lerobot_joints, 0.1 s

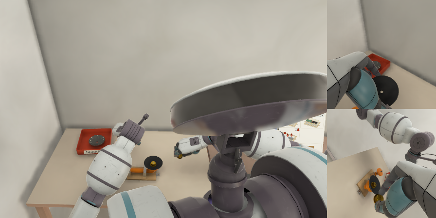R joints 51 62 -43 132 62 -46 -32, 568 -139 175, 49 7 -87, 12 98 14, 7, tips 22 38 153, 24 76 155, 9 56 79. L joints 54 23 -37 114 6 -93 89, 753 67 172, 31 -36 -88, -77 -64 -1, 58, tips 21 -4 154, 21 -110 155, 9 -55 86. Torso joints 491. Base. Camera -144 243 980, 77 -30 -57, -34 -94 4
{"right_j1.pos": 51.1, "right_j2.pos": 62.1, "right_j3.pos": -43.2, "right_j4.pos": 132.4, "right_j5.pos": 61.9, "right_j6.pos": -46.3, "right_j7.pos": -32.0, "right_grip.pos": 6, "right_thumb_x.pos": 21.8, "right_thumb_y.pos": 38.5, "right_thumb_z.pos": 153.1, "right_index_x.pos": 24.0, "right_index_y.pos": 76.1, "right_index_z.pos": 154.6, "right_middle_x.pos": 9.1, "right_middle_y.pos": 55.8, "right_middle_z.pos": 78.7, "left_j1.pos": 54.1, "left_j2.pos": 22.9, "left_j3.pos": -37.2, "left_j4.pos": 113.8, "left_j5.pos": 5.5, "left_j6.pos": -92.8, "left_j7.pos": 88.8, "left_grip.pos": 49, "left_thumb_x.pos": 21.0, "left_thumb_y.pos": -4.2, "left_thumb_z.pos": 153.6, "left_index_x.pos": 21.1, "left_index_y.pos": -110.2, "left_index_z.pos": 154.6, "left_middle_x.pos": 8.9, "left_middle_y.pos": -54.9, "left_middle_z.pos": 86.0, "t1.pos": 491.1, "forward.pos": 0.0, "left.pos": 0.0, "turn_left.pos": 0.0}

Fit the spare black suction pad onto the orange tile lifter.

{"right_j1.pos": 51.2, "right_j2.pos": 62.1, "right_j3.pos": -43.2, "right_j4.pos": 132.5, "right_j5.pos": 61.8, "right_j6.pos": -46.4, "right_j7.pos": -31.9, "right_grip.pos": 0, "right_thumb_x.pos": 22.7, "right_thumb_y.pos": 50.3, "right_thumb_z.pos": 150.2, "right_index_x.pos": 25.0, "right_index_y.pos": 64.5, "right_index_z.pos": 150.8, "right_middle_x.pos": 9.1, "right_middle_y.pos": 55.8, "right_middle_z.pos": 78.6, "left_j1.pos": 49.1, "left_j2.pos": 28.4, "left_j3.pos": -35.0, "left_j4.pos": 119.7, "left_j5.pos": 7.5, "left_j6.pos": -91.5, "left_j7.pos": 88.2, "left_grip.pos": 46, "left_thumb_x.pos": 21.1, "left_thumb_y.pos": -6.6, "left_thumb_z.pos": 153.8, "left_index_x.pos": 21.2, "left_index_y.pos": -108.4, "left_index_z.pos": 154.7, "left_middle_x.pos": 8.9, "left_middle_y.pos": -54.9, "left_middle_z.pos": 85.7, "t1.pos": 490.8, "forward.pos": 0.0, "left.pos": 0.1, "turn_left.pos": 0.0}
